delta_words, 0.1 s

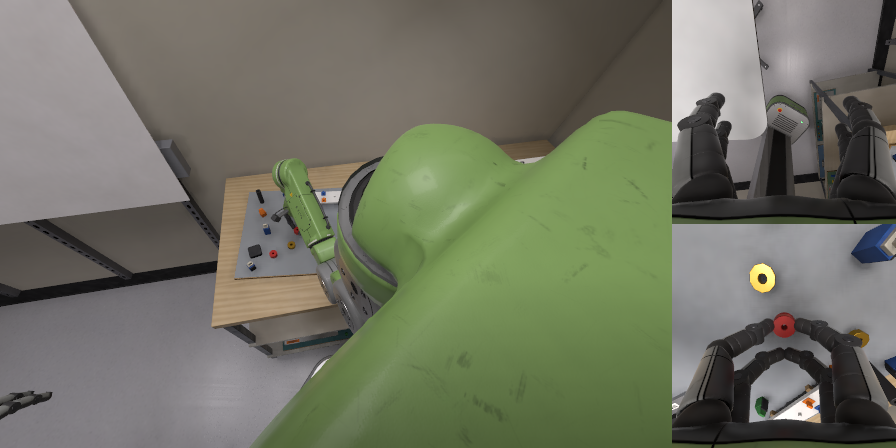R -123 731 499, 0 100 0, -70 0 71, 20, tips 19 -17 147, 18 19 147, -18 6 142, -18 -6 142. L -579 581 -71, 0 100 0, 5 0 100, 126, tips 18 74 147, 18 -74 147, -18 -74 147, -18 74 147. Base. Head -56 55. Camera 782, 0 82 57, 100 0 0

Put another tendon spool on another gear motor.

R right 39 up 20 tipaway 0 close 15t500510496i500485495m500500501r500500501 L right 0 tipaway 0 B500500500
